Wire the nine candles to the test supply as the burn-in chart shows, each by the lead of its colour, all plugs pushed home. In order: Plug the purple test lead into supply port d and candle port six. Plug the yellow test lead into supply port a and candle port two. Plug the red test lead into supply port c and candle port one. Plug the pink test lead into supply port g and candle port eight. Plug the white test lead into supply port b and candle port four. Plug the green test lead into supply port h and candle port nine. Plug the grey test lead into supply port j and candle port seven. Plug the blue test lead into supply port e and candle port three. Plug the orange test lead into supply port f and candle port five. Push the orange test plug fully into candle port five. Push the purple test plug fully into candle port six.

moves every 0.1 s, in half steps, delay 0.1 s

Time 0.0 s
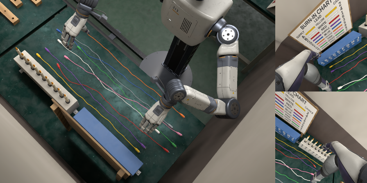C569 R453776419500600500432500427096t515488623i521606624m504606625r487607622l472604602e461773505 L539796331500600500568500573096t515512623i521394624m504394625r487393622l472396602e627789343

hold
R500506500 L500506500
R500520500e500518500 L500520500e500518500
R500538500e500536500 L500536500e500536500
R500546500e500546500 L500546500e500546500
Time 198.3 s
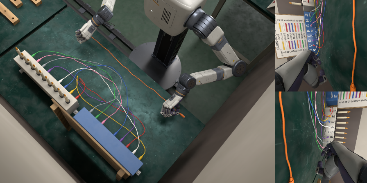C569 R441853476428566522469498405009t518530607i518564608m507544574r491540566l479539559e498843566 L580853350524565428595500532009t518470607i518436608m507456574r490460566l478461559e666832424

R508534572500540497500 L570534516501462501500e492530585
R504542554500540497500 L552542511501462501500e475540573
R503540535500540500500 L535538508501464501500e462544556
R502530517500534500500 L518528505500468503500e455544537
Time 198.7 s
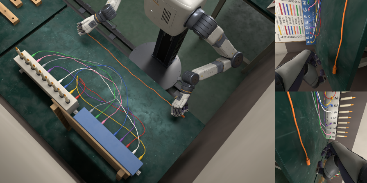C569 R442858489436567538447498415009t518530607i518564608m507544574r491540566l479539559e508845568 L593858353539566436585501552009t518470607i518436608m507456574r490460566l478461559e665836436

R501516507500526500500 L508516503500474503500
R500506503500514500500 L501508501500484500500
R501504501 L501504501
hold
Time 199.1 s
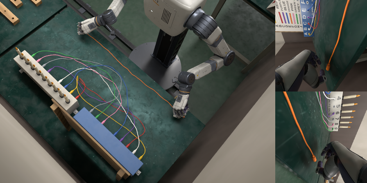C569 R443862492444567549433497426009t518530607i518564608m507544574r491540566l479539559e513850561 L596862354548567444574502567009t518470607i518436608m507456574r490460566l478461559e657843442

hold
hold
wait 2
L500498500
R501498501 L501496501
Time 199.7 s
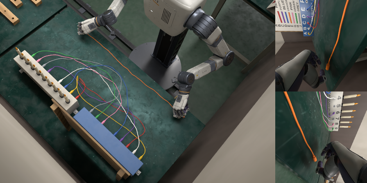C569 R443862492444567549432497426009t518530607i518564608m507544574r491540566l479539559e513850561 L596862354549567444574502567009t518470607i518436608m507456574r490460566l478461559e657843442

L503496503
R501498501
hold
hold
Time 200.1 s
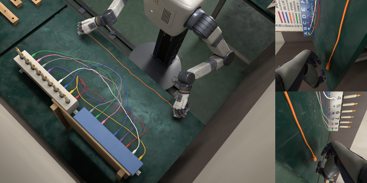C569 R443862492444567549432497426009t518530607i518564608m507544574r491540566l479539559e513850561 L596861354549567444574502567009t518470607i518436608m507456574r490460566l478461559e658843442

R501510501t500502500i500498500 L500512500500494500500t500498500i500502500
R503518500t500503499i500498499 L500522500500488500500t500497499i500502499m500500499
R503524500t500501500i500499500 L500528500500482500500t500499500i500501500m499500500
R503524500t500502499i500498499r500500499 L500526500500484500500t500498499i500502499m500500499
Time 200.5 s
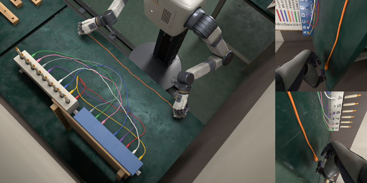C569 R444864492444567549432497426007t518531606i518563608m507544574r491540566l479539559e514850562 L596864354551567446572502570007t518469606i518437608m507456574r490460566l478461559e655845443

R500526503500502500500t500504498i501495498m500500497r500500497l500500498 L500524500500490500500t500496498i501505498m500500497r500500497l501499498
R499522501t500500499i500499500m499500500r499500500l500500501 L501520499t500497500i501504500m500500501r500499500l501500501
R500516500t500502500i500498500m500500499r499501500l500500499 L501514499t500497501i500504501r500500501
R501508499t500499502i500497502m500500502r500500502l500500501 L499510501t500501501i500499501m500500502
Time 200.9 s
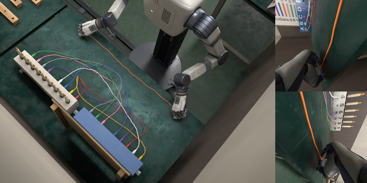C569 R444868492444567550432497427003t518534605i518560606m506544572r490540564l479539558e516850562 L596868354555567450566502575002t518465605i519441606m506456572r490460564l479461558e651848445

Rt500498502 L499506501t500500499i500501499l500500499
Ri500495500r500500501 Lt501497498i501504498m500500497r500500497l500500498
Ri501494500 Lt501495497i501506497l501500497
Lt501495498i501505498m500500497r500500497
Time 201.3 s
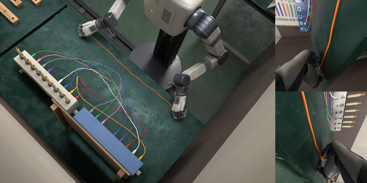C569 R444869492444566549432497427003t517533606i518559608m506544574r490540566l479539559e516850562 L596869354555567450566502575002t517465605i518441607m506456574r490460565l479461559e651848446

Ri501494499 Lt501494499i501506498m500500497r500500497l501500497
Rt501503499i501497498 Lm500500497r500500497
Rt501506498i501496497m500500497r500500497l500500498 Lt501495498m500500497r500500497l500500498
R500504500t501510496i501492495 L499502499t502491495i502510494m500500497r500500497l500500498
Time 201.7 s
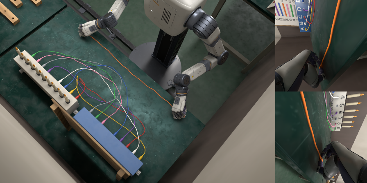C569 R444869492444567549432496427003t517533606i519557608m506544574r490540566l479539559e516850562 L596869354555567450566502575001t517464606i518441607m506456569r490460561l480461555e651848446

R497496497t502514493i503487492m500500497r500500497l501500497 L496494496t502487493i503514492m500500497l500499498
R492484488500494497500t502514492i503486491m500500497r500500497 L489482491501504499500t502486493m500500497r500499498l500499498
R484466480500486497500t502513493i503486492m500500497r500500497l501501498 L478466485500514500500t502485492m500500497
R478458465500476497500t501509496i502490495m500500497r500500497l501501498 L462460481499524499500i503514491m500499498r499499498l500499499
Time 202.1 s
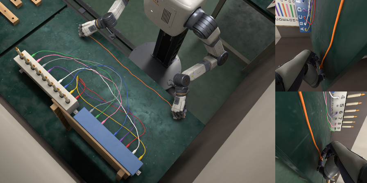C569 R443868491444567549433497426001t518534606i518557608m507544570r490540562l479539556e515850561 L595867354555567450567502575000t518465606i518442608m506456565r491460558l479460553e650848444

R475460447499466496500t500506497i501492496m500500497r500500497l500500498 L441460481500534497500m500499498r499499499l500499499
R472470430499460496500m500500497l500500498 L420470482500540497500
R471480423500460494500t501508496i502491495m500500497r500501497l500500498 L403480487501542499500i503515491r500499499l500499499
R474488420500460494500t501510495i502490494m500500497l500501498 L397488490501540499500
